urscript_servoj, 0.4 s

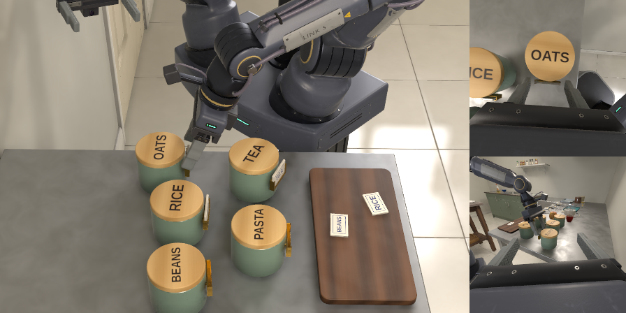R joints 4 8 -4 120 75 68 45, 411 -77 202, 28 95 -11, 96 -27 10, 110. L joints 53 17 63 109 -27 50 154, 453 204 77, 28 -27 -92, -71 -71 0, 64. Torso joints 447. Camera 1056 937 903, -52 -53 -67, -72 70 0
servoj([0.0741, 0.1354, -0.0770, 2.1022, 1.3091, 1.1876, 0.7833]) # right
rq_move(0) # right
servoj([0.9266, 0.2997, 1.1019, 1.9005, -0.4750, 0.8713, 2.6896]) # left
rq_move(107) # left
set_torso([0.447])

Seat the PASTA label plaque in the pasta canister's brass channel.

servoj([0.9346, 0.3208, 1.1124, 1.9145, -0.5084, 0.8567, 2.7139]) # left
